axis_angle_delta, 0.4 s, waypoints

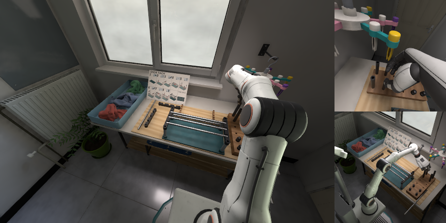R 767 -160 235, 36 -8 -93, -21 -98 0, 28, tips 21 42 177, 33 91 178, 9 91 178, -14 57 94, -30 56 85. Base. Camera 22 180 731, 70 22 -68, 29 -96 0

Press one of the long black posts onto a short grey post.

position: 0.0 0.0 -2.2; rotation: -0.50 0.38 0.77 0.2; gripper: 2.8; thumb: 0.0 0.0 0.0; index: 0.0 0.0 0.0; middle: 0.0 0.0 0.0; ring: -0.1 0.0 0.0; little: 0.0 0.0 0.0
base: 0.0 0.0 0.1
